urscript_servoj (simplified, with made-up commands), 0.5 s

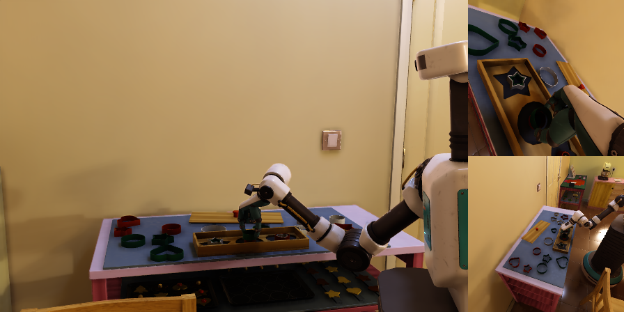R joints 38 23 98 3 -98 28, 563 -410 57, 0 1 -100, 83 -55 0, 28, tips 15 15 124, 15 74 125, 6 44 67, -10 42 59, -22 41 53. Torso joints 270. Base. Camera 254 963 532, 25 -95 -16, -97 -26 0
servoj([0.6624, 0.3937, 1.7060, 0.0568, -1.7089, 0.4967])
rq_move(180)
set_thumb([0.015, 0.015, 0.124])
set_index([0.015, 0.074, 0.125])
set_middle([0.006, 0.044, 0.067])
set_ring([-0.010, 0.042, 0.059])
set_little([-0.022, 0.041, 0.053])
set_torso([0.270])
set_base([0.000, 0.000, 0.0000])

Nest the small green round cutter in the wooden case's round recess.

servoj([0.6361, 0.3906, 1.6982, 0.0530, -1.6755, 0.5043])
rq_move(219)
set_thumb([0.015, 0.021, 0.124])
set_index([0.015, 0.068, 0.124])
set_ring([-0.010, 0.041, 0.060])
set_little([-0.021, 0.041, 0.053])
